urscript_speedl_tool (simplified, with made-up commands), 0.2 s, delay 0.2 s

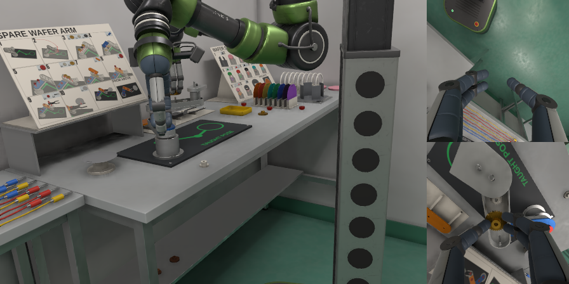R -143 221 1324, 0 100 0, 35 0 -94, 20, tips 0 -21 145, 12 15 147, -12 16 147. L -103 174 686, 0 100 1, 12 1 -99, 31, tips 0 25 145, 12 -24 146, -12 -24 146. Base. Camera 403, -2 30 95, 100 6 0

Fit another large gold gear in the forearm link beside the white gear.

right: speedl(in_tool([-0.004, 0.000, 0.021, 0.00, 0.00, 0.00]), a=5)
right: rq_move(245)
right: set_thumb([0.000, 0.000, 0.000])
right: set_index([0.000, 0.000, 0.000])
right: set_middle([0.000, 0.000, 0.000])
left: speedl(in_tool([0.000, 0.000, 0.000, 0.00, 0.00, 0.00]), a=5)
left: rq_move(192)
left: set_thumb([0.000, 0.000, 0.000])
left: set_index([0.000, 0.000, 0.000])
left: set_middle([0.000, 0.000, 0.000])
set_base([0.000, 0.000, 0.00])
